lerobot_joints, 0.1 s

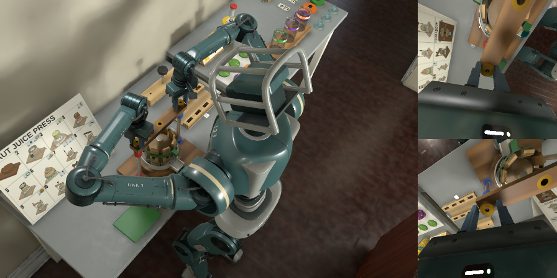R joints 103 33 -91 118 -78 91 -82, 361 -82 287, 1 0 -100, 21 98 0, 40. L joints 110 46 -100 123 -76 87 -4, 362 154 286, 0 0 -100, -98 -18 0, 27. Torso joints 455. Base. Camera -175 659 1395, 26 -50 -82, -80 -59 11
{"right_j1.pos": 102.6, "right_j2.pos": 32.5, "right_j3.pos": -90.8, "right_j4.pos": 117.8, "right_j5.pos": -78.2, "right_j6.pos": 90.6, "right_j7.pos": -82.5, "right_grip.pos": 36, "left_j1.pos": 110.1, "left_j2.pos": 46.1, "left_j3.pos": -99.6, "left_j4.pos": 122.8, "left_j5.pos": -75.7, "left_j6.pos": 86.6, "left_j7.pos": -4.5, "left_grip.pos": 25, "t1.pos": 454.9, "forward.pos": 0.0, "left.pos": 0.0, "turn_left.pos": 0.0}

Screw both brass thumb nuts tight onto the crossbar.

{"right_j1.pos": 101.3, "right_j2.pos": 32.4, "right_j3.pos": -89.4, "right_j4.pos": 117.9, "right_j5.pos": -79.1, "right_j6.pos": 91.8, "right_j7.pos": -112.0, "right_grip.pos": 36, "left_j1.pos": 107.9, "left_j2.pos": 46.2, "left_j3.pos": -97.1, "left_j4.pos": 123.1, "left_j5.pos": -77.0, "left_j6.pos": 88.2, "left_j7.pos": -34.1, "left_grip.pos": 16, "t1.pos": 455.2, "forward.pos": -0.1, "left.pos": 0.0, "turn_left.pos": 0.0}
